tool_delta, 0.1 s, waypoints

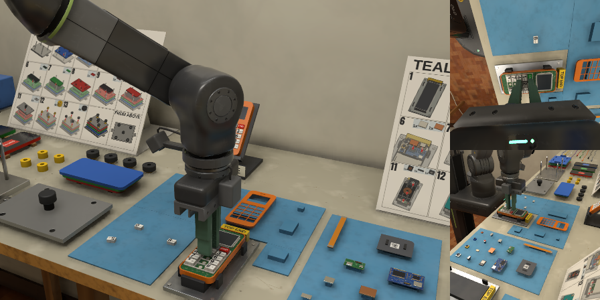R -20 407 587, 0 100 0, 43 0 90, 13. Camera 454, 0 40 92, 100 -1 0

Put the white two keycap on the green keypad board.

R500500499
